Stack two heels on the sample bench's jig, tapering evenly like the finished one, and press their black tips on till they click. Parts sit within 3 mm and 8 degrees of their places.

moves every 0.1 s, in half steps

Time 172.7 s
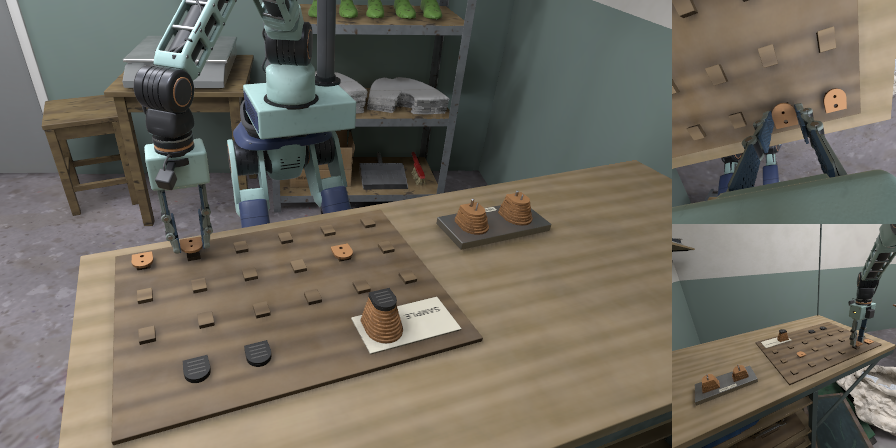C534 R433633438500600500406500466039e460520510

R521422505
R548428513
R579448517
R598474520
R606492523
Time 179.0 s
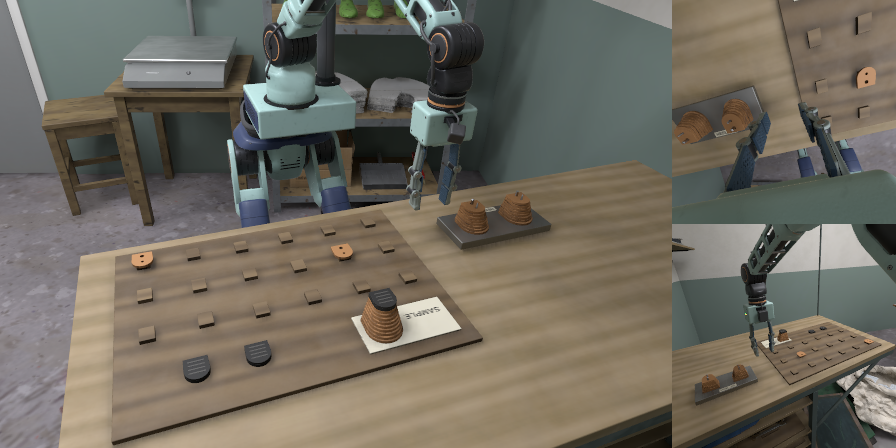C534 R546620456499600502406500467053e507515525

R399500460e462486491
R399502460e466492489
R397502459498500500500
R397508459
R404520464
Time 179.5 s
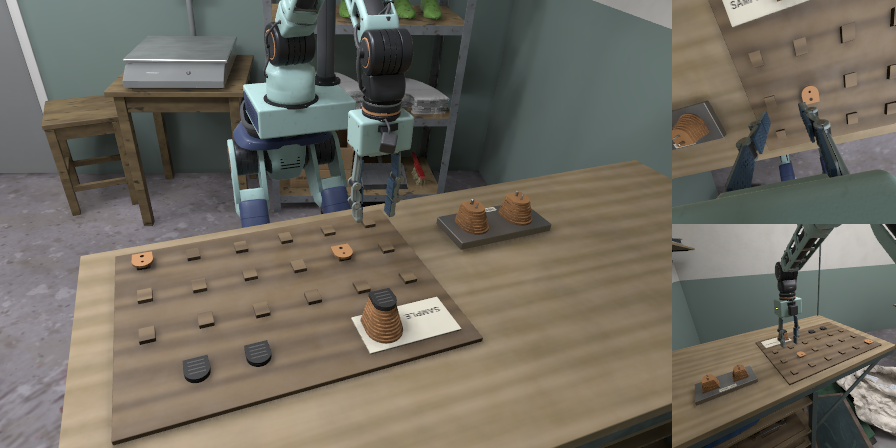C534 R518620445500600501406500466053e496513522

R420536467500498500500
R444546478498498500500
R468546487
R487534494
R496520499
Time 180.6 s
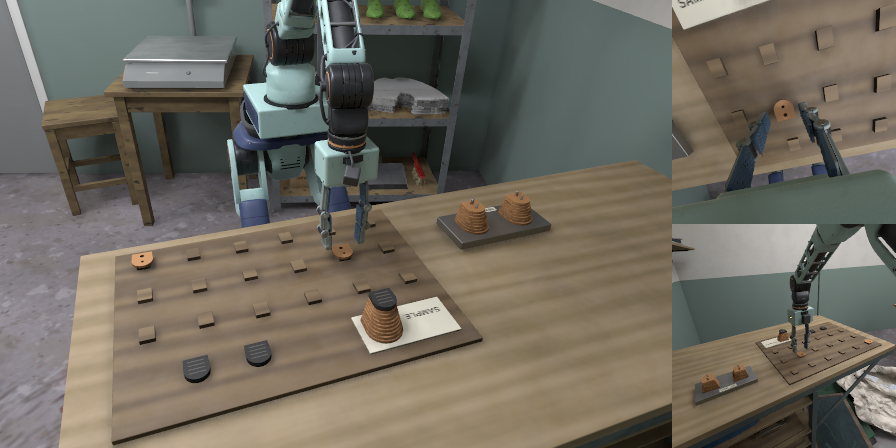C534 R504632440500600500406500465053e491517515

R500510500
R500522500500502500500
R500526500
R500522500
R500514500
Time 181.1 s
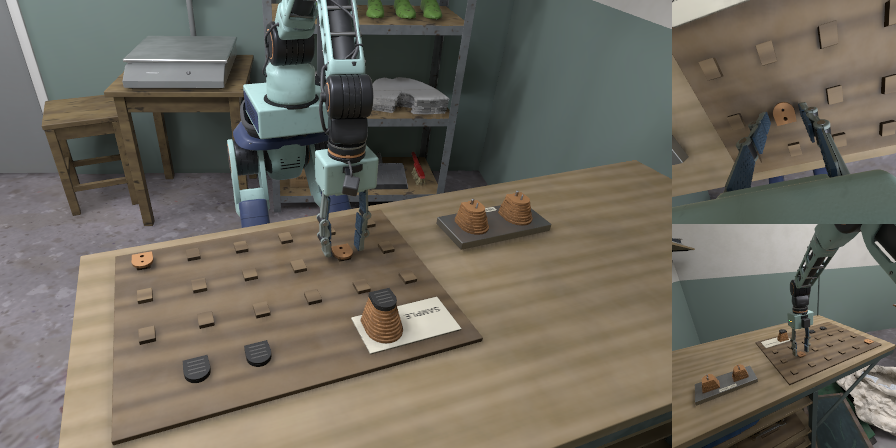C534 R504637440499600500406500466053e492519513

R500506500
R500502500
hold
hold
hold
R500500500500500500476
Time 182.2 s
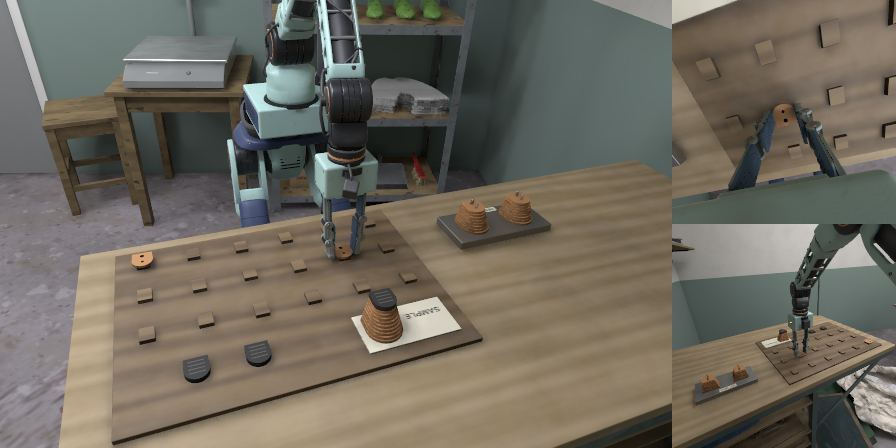C534 R504638440500600500406500466037e492519513

R500492500
R500478500
R504456501
R509434505
R528426512
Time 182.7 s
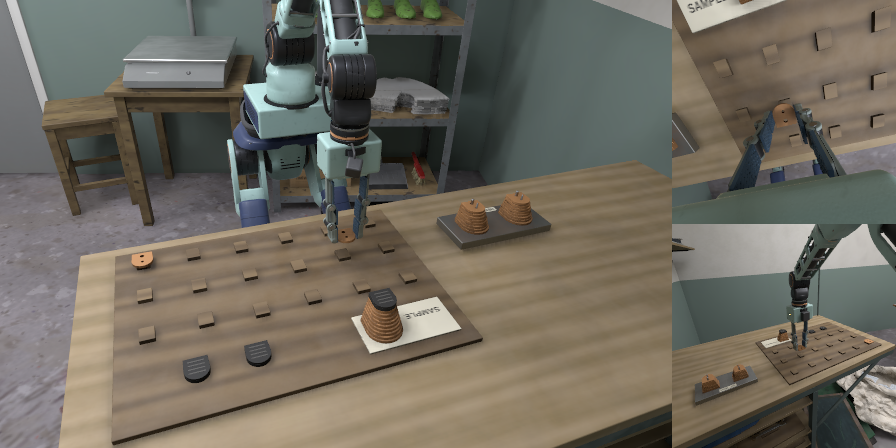C534 R505627440500600500406500466037e491515516

R556434524
R582456532
R592482535
R596498536
R599502538
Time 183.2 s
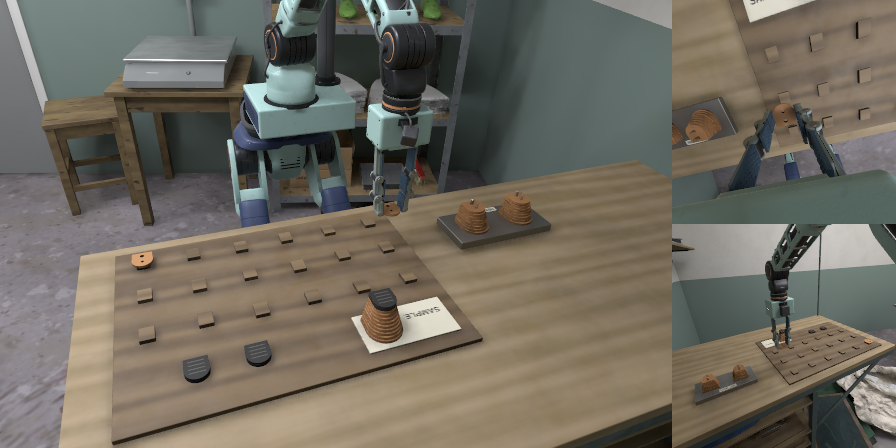C534 R529619449499600500406499466037e498512524

R599500540
R599500538500500498500
R598500536
R599500538
R599500538
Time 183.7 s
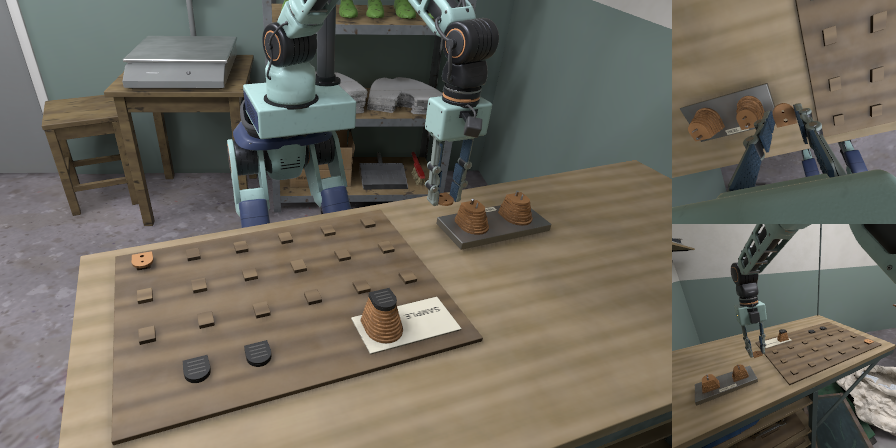C534 R556619459500600500406500466037e509515528

R599500538
R599500538
R597500538
R597500538
R594500537
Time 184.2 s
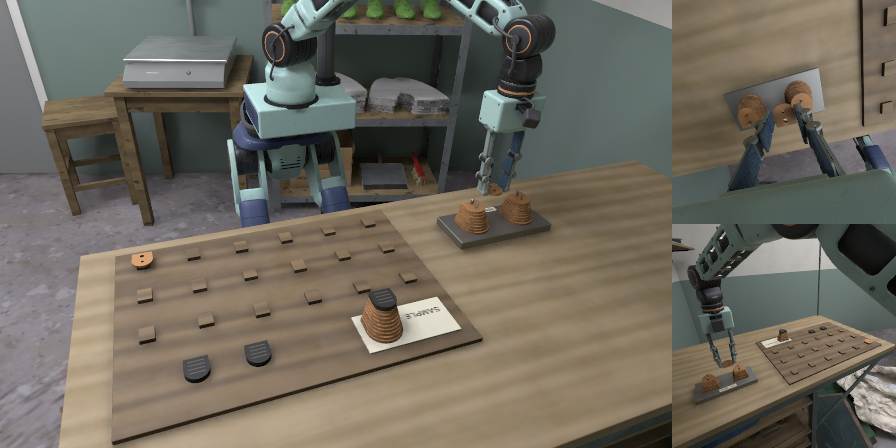C534 R580619469499600500406499466037e522522530

R588504533
R573506528
R551510519
R530512510
R513512504502500498500
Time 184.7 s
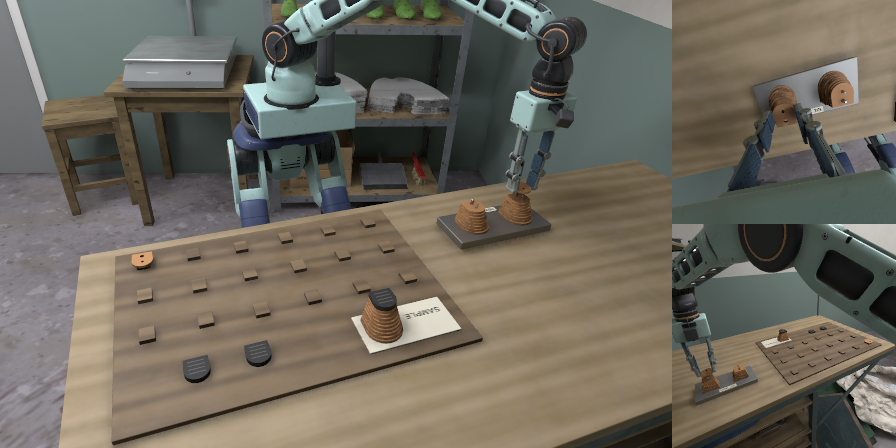C534 R597621475500600500406500466037e532532531

R504506501
hold
hold
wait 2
R500504500500502502500
R500508502500504502500
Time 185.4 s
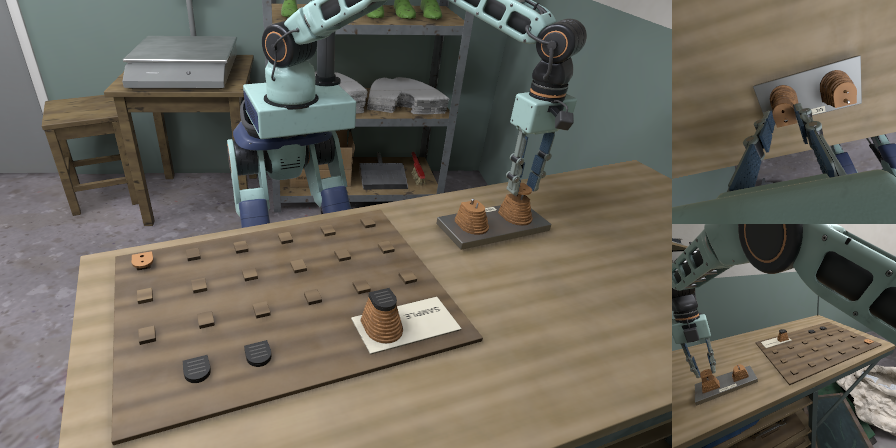C534 R598622475500600500406500467037e532532531

R500510502500504502500
R500510500
R500510498
R500510498
R498512500
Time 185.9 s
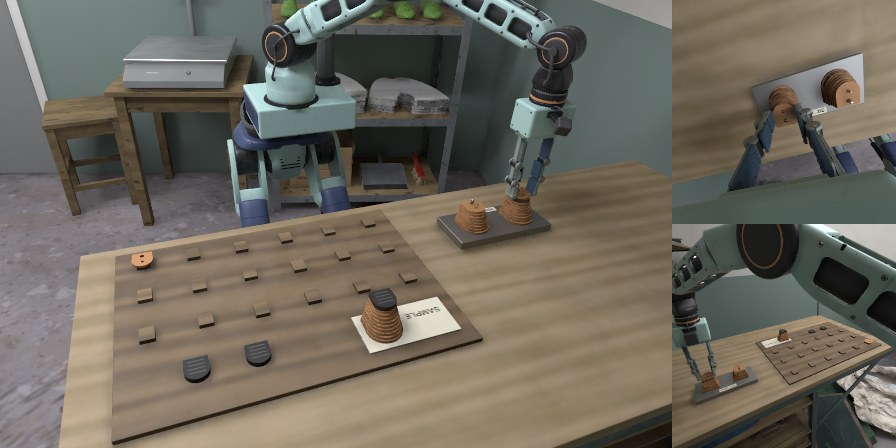C534 R598625475499600500405499468037e533534530

R498512500
R500506500
hold
hold
R500500500500500500516
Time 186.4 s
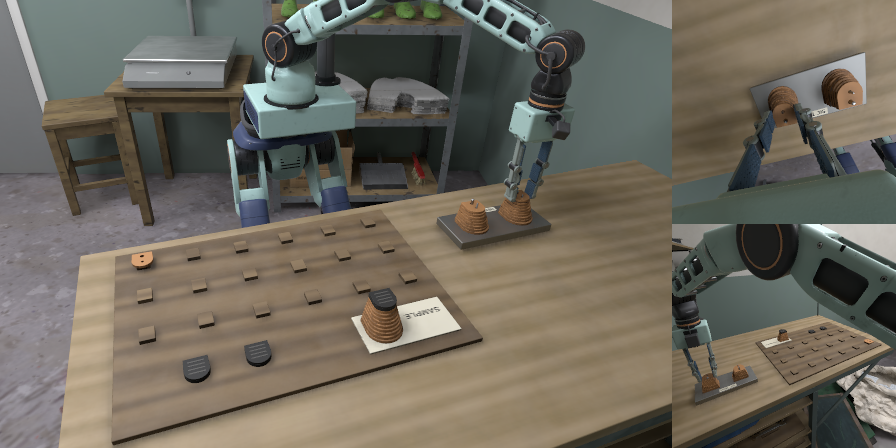C534 R598626475499600500405499468037e533534530

hold
hold
hold
R498492500
R496478499
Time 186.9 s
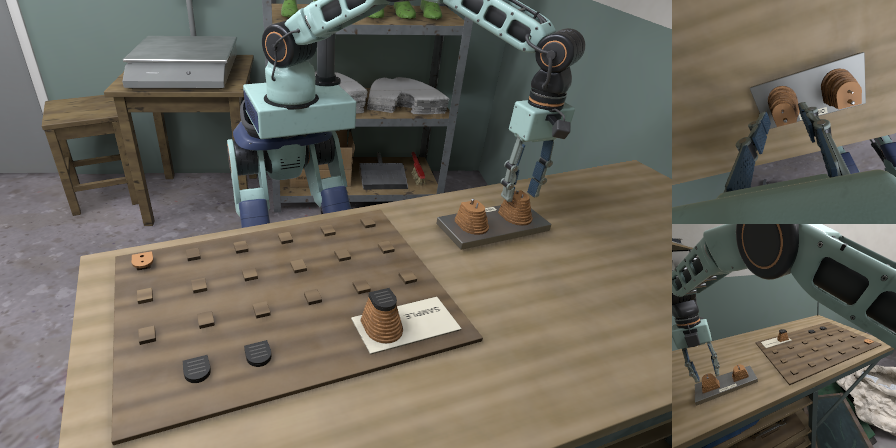C534 R597626475499600500405499468053e533534530

R475470494
R445470486
R418478480e457444508
R403488476
R397498475
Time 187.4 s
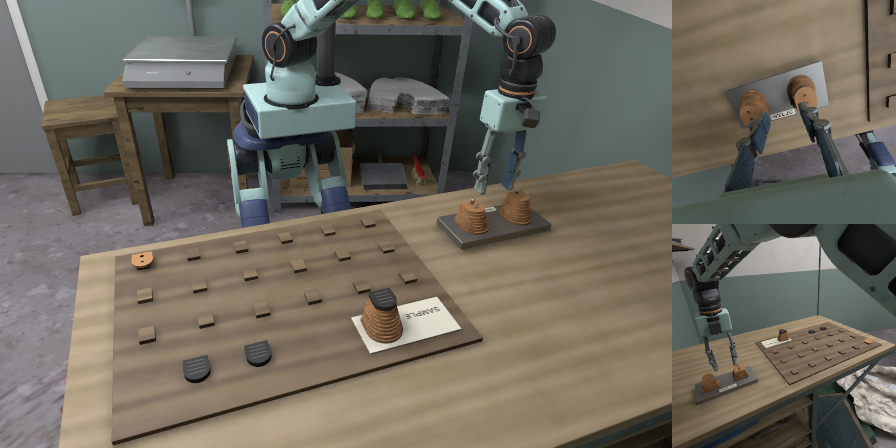C534 R578619471500600500405500468053e523522532

R395500473
R395500473
R395500473
R395500473
R397500475
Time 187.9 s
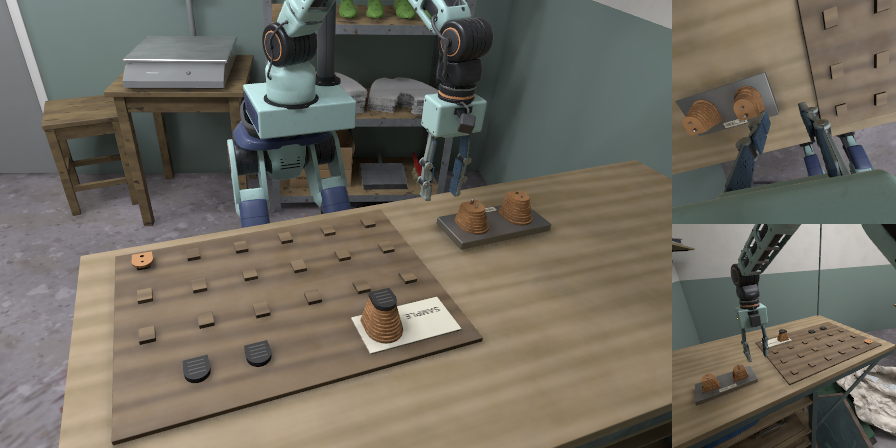C534 R550619463500600500405500468053e509512531

R397500475
R395500473500498500500
R397500473
R397500475
R395500473
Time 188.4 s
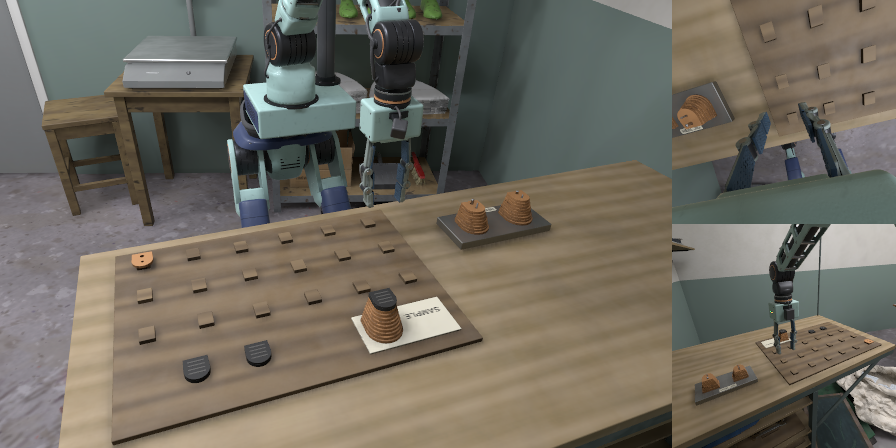C534 R521619457500600501405500467053e496507530

R397500473
R395500473
R397498475498500502500
R397498475
R397500473
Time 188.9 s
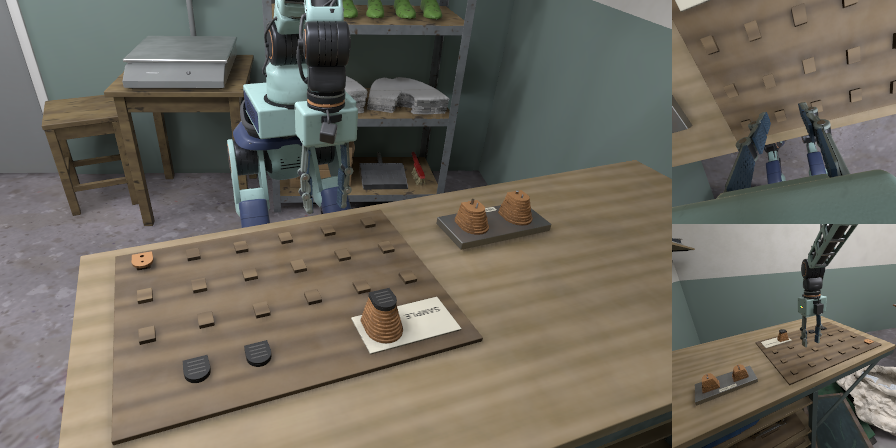C534 R492619450500600500406500467053e486505527

R395502473
R395500473
R395498473
R395500473
R395500473
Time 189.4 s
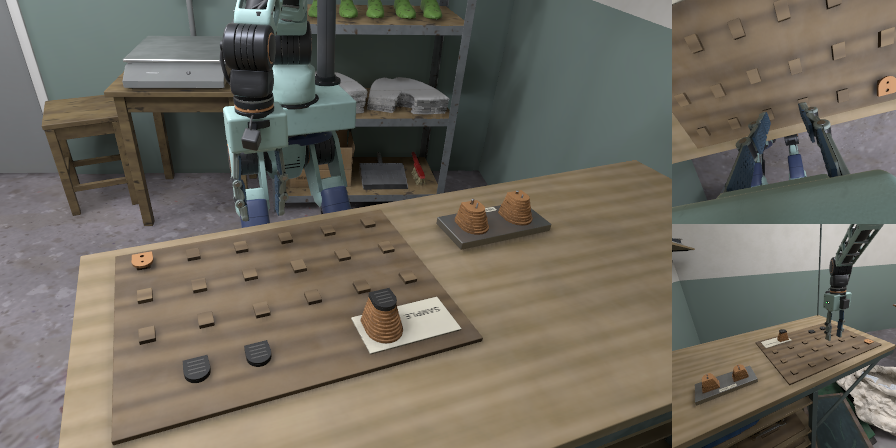C534 R463619443500600500406500467053e475508521

R395500473
R395500473
R395500473
R395500473
R397502475
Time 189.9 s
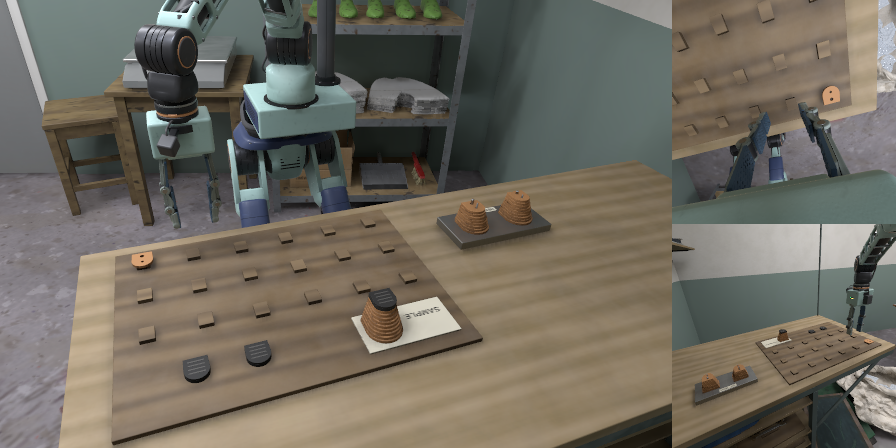C534 R437619436500600501405500467053e462515514

R399510475
R403520474498498500500
R416534478
R441546484e474542474
R466546491
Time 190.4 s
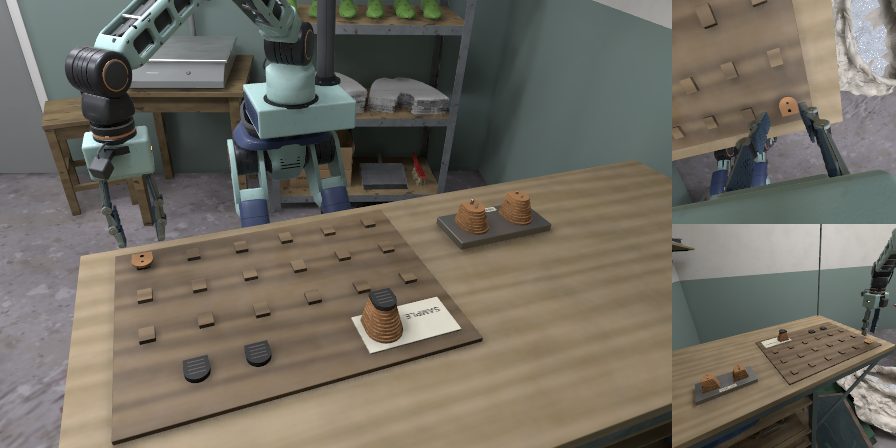C534 R414626431501600501406501466053e450527506

R485536496
R494520499
R500510500
hold
hold
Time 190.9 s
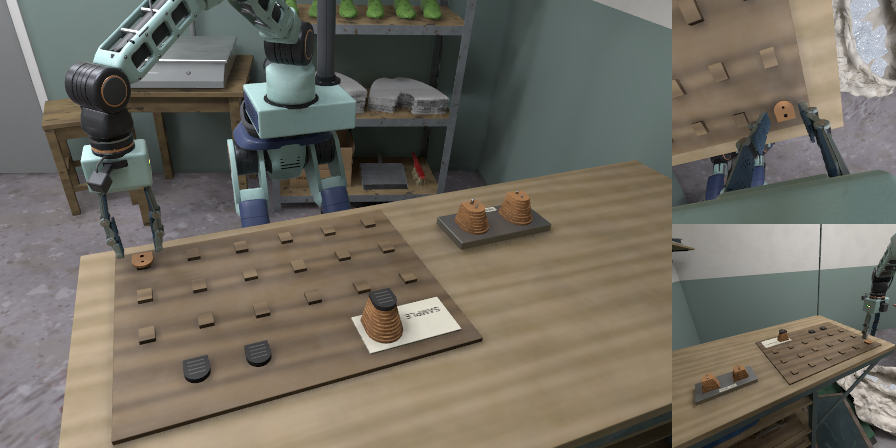C534 R412632430500600500406500466053e449530504

hold
hold
R500512500
R500524502
R498528502
R498522500
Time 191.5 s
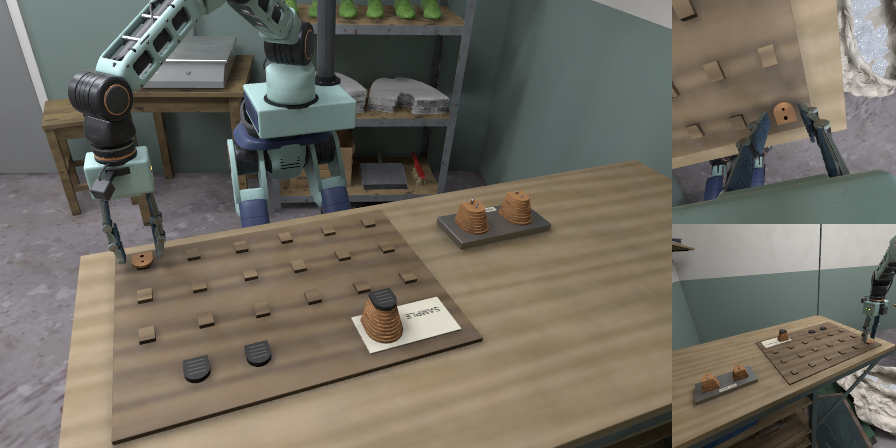C534 R412636431500600500406500466053e448531503

R500516500
hold
R502502500
hold
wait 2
R500500500500500500476
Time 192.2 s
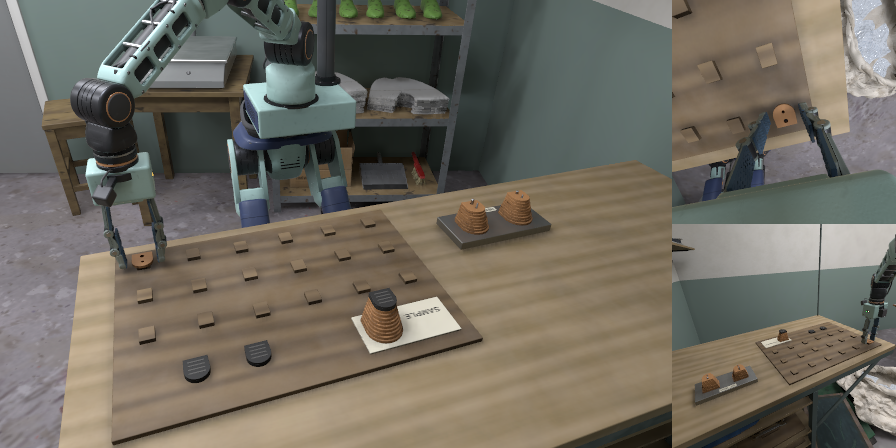C534 R412638431500600500406500466053e448532503

hold
hold
hold
hold
hold
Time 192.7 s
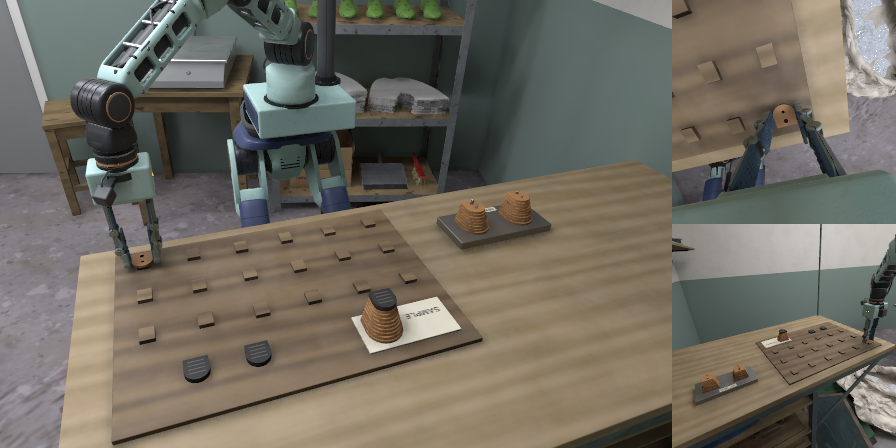C534 R412638431500600500406500466037e448532503

R500492500
R500478500
R504454501
R510428502
R534422509
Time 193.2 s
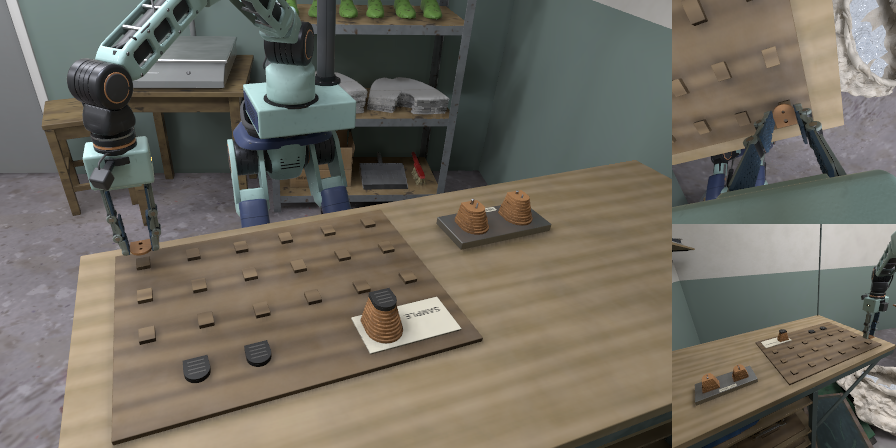C534 R413631431500600500406500466037e450527506

R565436517
R588462521
R601484523
R605498525
R607502525
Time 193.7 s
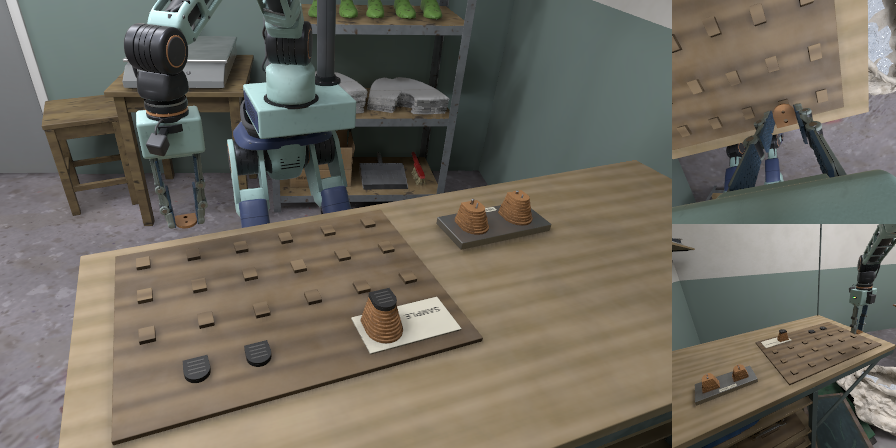C534 R436619436499600499406499467037e462515514

R604500523
R607502525
R607502525
R607500525
R607500525
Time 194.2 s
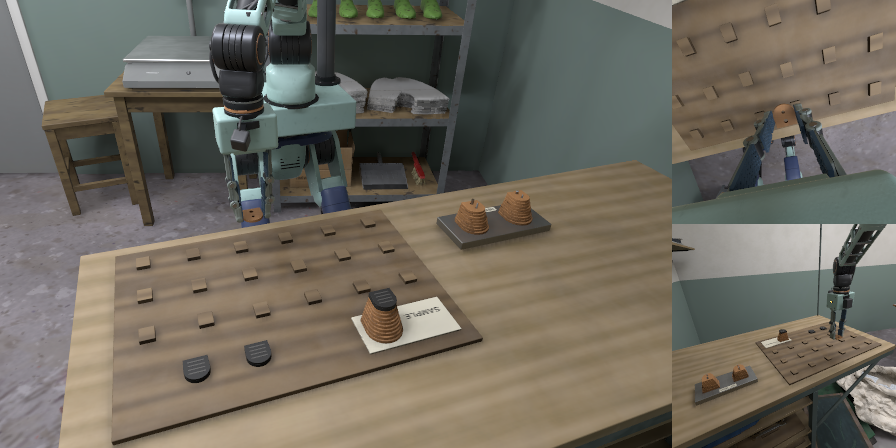C534 R465619442499600499406499466037e475508521

R607500525
R605500525
R607500525
R607500525
R605502525
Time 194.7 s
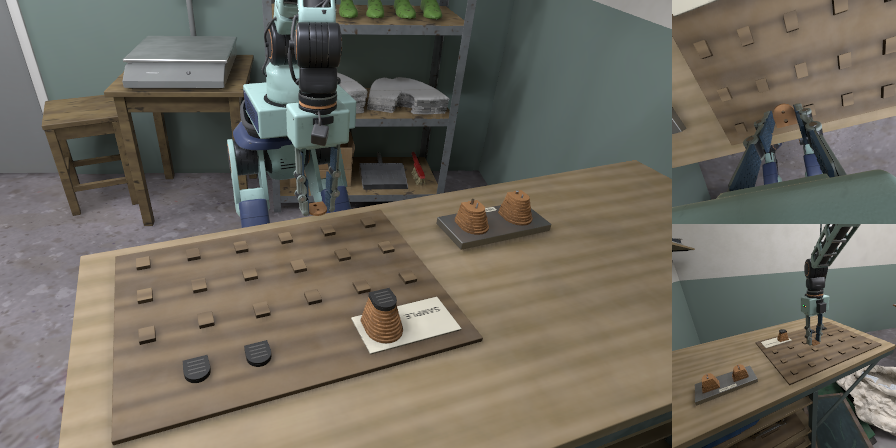C534 R494619449499600499406499467037e485506526

R607502525
R605500525
R605500525502498498500e546508511
R605500525e546512509
R604500523e543514506
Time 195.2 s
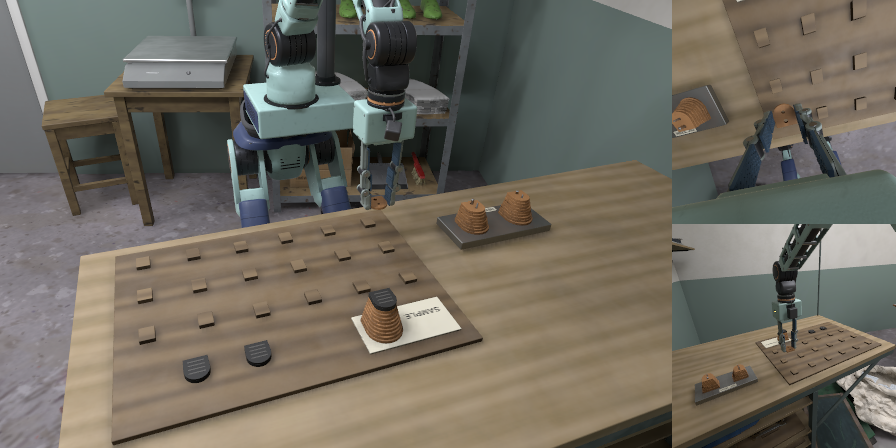C534 R520619455500600500406500466037e497508529

R604500523e543514506
R605502525e543516504
R607502525e545520503
R607500525e545524503
R603500523
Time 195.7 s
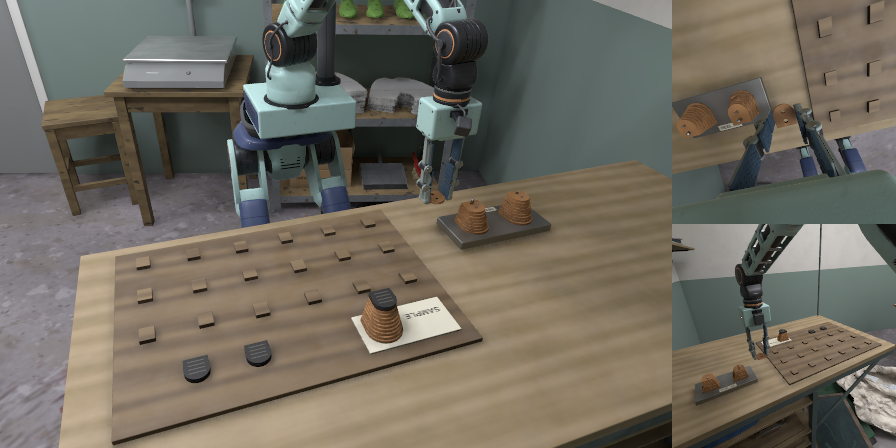C534 R552620462500600500406500466037e510513530

R592502521
R580506519
R559510514
R533512507
R517512504
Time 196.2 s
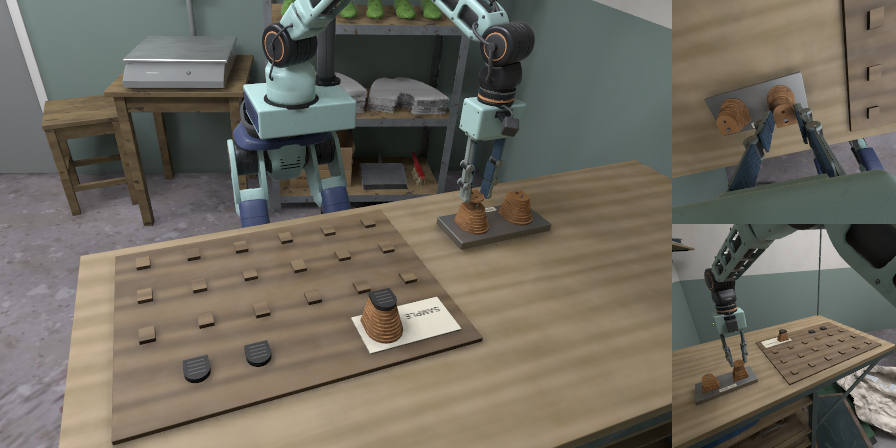C534 R571622466499600500406500466037e519520530

hold
R500502500
hold
R500500500
R500500500500500502500
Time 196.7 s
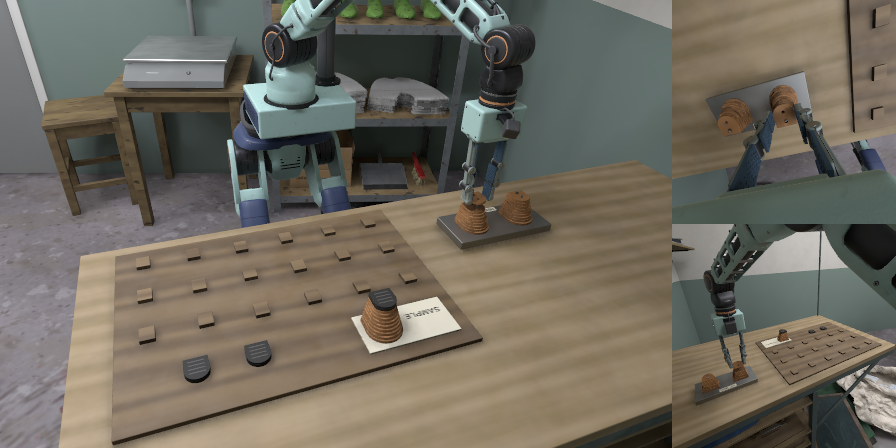C534 R572623466500600500406500466037e519520530

hold
hold
hold
R500500498500504500500
R500500498498506500500
